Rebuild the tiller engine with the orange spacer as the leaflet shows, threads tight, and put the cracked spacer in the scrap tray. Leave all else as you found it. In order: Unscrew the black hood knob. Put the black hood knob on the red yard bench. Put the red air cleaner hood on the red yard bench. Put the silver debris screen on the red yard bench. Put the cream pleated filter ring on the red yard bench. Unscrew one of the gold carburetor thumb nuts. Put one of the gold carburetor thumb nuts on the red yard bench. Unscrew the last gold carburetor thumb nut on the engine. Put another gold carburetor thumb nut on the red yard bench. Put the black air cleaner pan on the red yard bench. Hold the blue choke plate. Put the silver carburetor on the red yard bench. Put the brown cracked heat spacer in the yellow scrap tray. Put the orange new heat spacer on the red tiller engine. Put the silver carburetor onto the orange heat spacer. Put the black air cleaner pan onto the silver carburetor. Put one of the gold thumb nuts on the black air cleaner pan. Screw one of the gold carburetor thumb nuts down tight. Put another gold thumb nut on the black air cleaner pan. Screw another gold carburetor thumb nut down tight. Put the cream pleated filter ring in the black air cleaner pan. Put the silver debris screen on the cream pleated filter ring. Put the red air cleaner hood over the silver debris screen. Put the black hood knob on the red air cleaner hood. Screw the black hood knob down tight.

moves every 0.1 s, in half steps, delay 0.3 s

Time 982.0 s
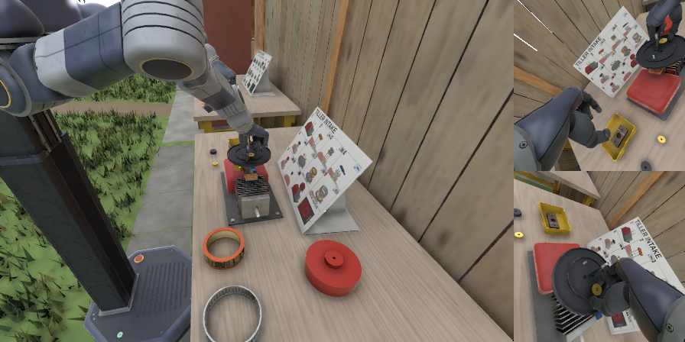C534 R496595419500600499554501584011t515528624i515567626m507543574r490540566l479538559e471503330 L469569499500600500403500522022t515479624i516428625m506457574r490460566l479460559e369511529

R496498498501544502500t502513496i503485495m500500497r500500497
R496498498500560500500t503513496i503484495m500500497r500500497l501500497
R496498498499576498500m500500497r500500497
R497498499501588497500m500500497r500500497l500500498e519538552
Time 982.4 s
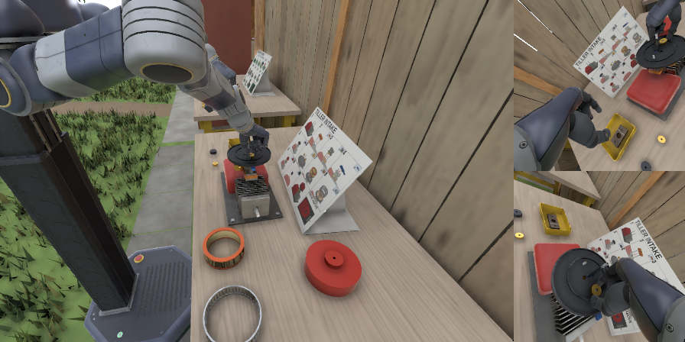C534 R496595419499600500560501580008t514531623i515564625m507543571r490540563l479539557e471504330 L469569499500600500403500522022t515479624i516428625m506457574r490460566l479460559e369511529

R498498501501602497500m500500497r500500497l500500498e521530577
R498496501500614500500e518528598
R498496501500618500500m500500497r500501498l500501498
R500496500499616498500t503510498i501490497m500500498l500501499e504540602
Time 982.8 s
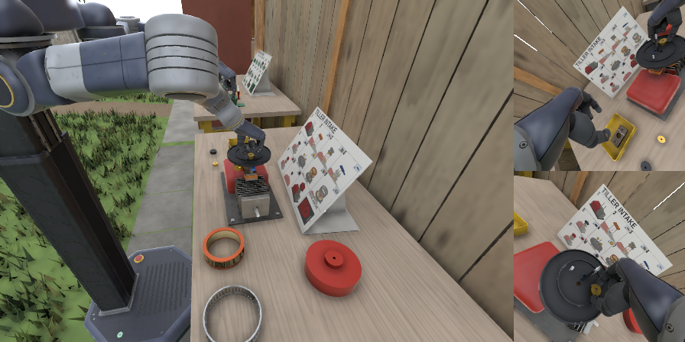C534 R496595418499600500594500533008t514531623i516564625m507543567r490540560l479539554e474511335 L469569499500600500403500522022t515479624i516428625m506457574r490460566l479460559e369511529

R500496500498600497500t501503499i500498499m500500501r500500501l500500501
R499498498499568498500t501500500i500501500e496522560
R499498498499508498500t501499500i500503500
R501496497499450498500t501498500i500503500
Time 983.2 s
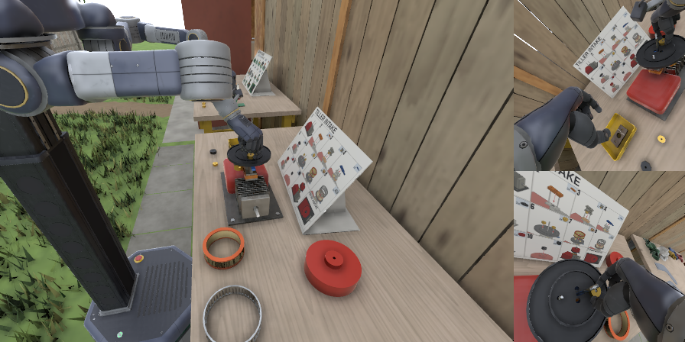C534 R496595419499600501587501450009t513529624i516563625m507543564r491541558l479540552e477519355 L469569499500600500403500522022t515479624i516428625m506457574r490460566l479460559e369511529

R502498496500410500500e503470431
R500498496500392500500e499462410
R498498497502384499500e491466394
R496498498503384501500e483470399
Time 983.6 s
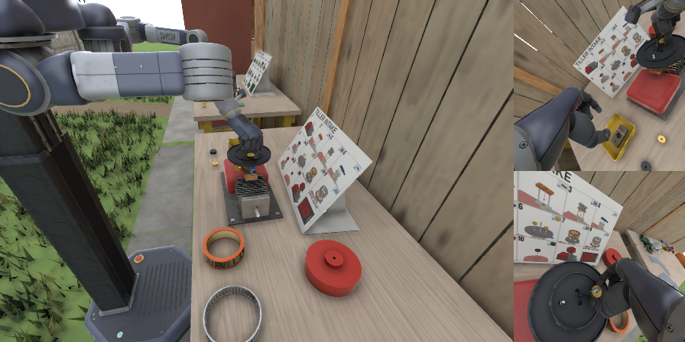C534 R496595419500600500591500458013t514526624i516566625m507544566r491540559l479539553e477520358 L469569499500600500403500522022t515479624i516428625m506457574r490460566l479460559e369511529

R496498498500398500500t501499500i500501500m500500503r500500502l500500502
R499498498502410499500m500500505r500500504l500499504e481472441
R499500498503420501500t501503501i499497501m499500507r499500506l500500506
R499498498503438501500e488458489
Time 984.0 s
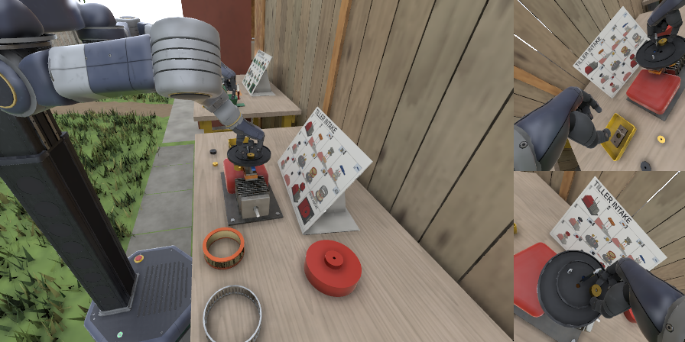C534 R496595419500600499591501541014t514526624i516567625m507543566r491540559l479539554e475512338 L469569499500600500403500522022t515479624i516428625m506457574r490460566l479460559e369511529

R499496498503454501500t501504501i500495500
R500496500501462502500t500501500r500500501
R499498498500488500500t500505498i501491497m500500499r500500499l501500499
R498500497502520499500t500502499i500496499m500500501r500500501l501500500e502498506
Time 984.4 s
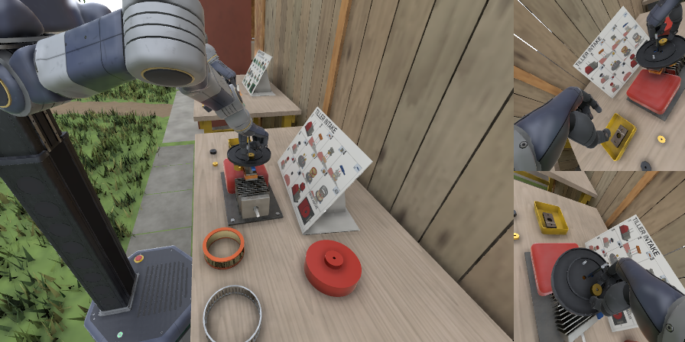C534 R496595419500600499557501582011t515528625i515567626m506543573r490540565l478539560e472505330 L469569499500600500403500522022t515479624i516428625m506457574r490460566l479460559e369511529

R496500498500536500500t500501500
R496498498500548500500t501506499i501491498m500501500r500500499l500500499
R499498498500566500500t502512497i502485496m500500497r500500497l500500497
R501498497499580498500t502516495i503481494e517536534
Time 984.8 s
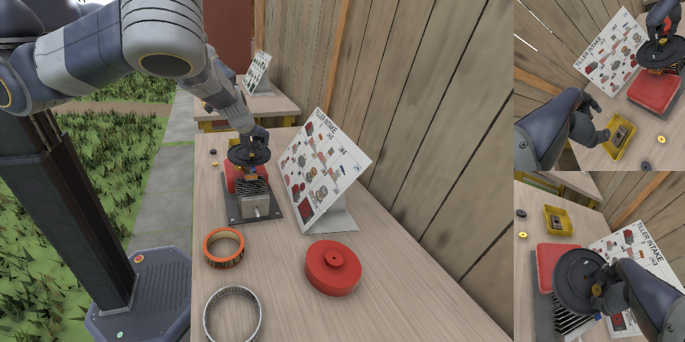C534 R496595419500600500557500582010t515530624i515566626m506543574r490540566l479539560e471502331 L469569499500600500403500522022t515479624i516428625m506457574r490460566l479460559e369511529

R501498497499592498500t502514496i503483495m500500497r500500497l501500497e519530564
R499498498499606498500t501510497i502487496m500500497r500500497e519526585
R501498497499614498500t501508498i501491497m500500497l501501498e514528600
R501498497499618498500m500500497r500500497l500500498
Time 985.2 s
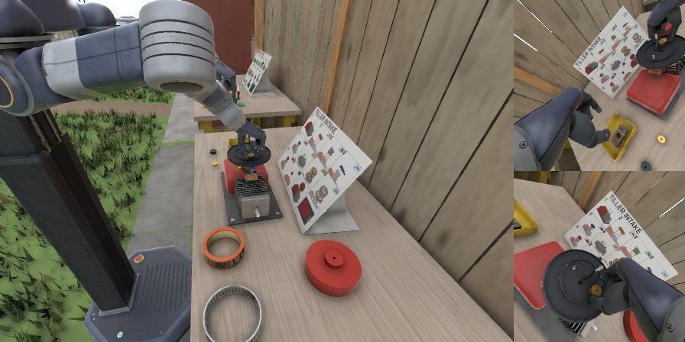C534 R496595419499600500590501543007t515531624i515564626m506543571r490540563l479539557e474508334 L469569499500600500403500522022t515479624i516428625m506457574r490460566l479460559e369511529

R498498497499610498500i501493498m500500497l500500498e501536590
R498498497500590500500t503511497i501492498m500500497r500501497l500500498
R498498497500560500500t503512497m500500497l500501498
R498498497498528501500r500501498
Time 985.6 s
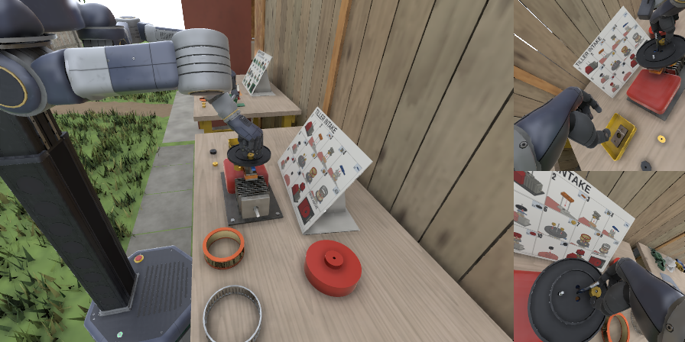C534 R496595419500600500592500460009t514529624i516562625m506544567r490540560l479540554e477515354 L468569499500600500403500522022t515479624i516428625m506457574r490460566l479460559e369511529

Rt503510498i501493498m500501498r500501499l500501499
Rt502506499i500496499r500502499
Rt502504499i500498499m500500501r500501501l500500501
R501498497502498499500t501502499i500499499r500500501l500500501
